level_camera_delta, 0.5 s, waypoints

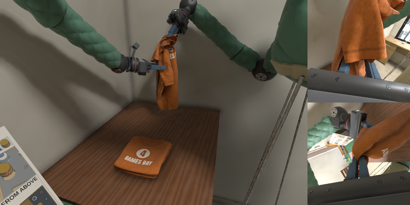R 72 43 901, -49 66 -57, 43 75 51, 5. L 32 177 890, 95 17 28, 28 0 -96, 33. Base. Camera 501, -1 38 93, 100 4 0

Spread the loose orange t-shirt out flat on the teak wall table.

R500500500500500500498 L503500501500500501476 B500500500
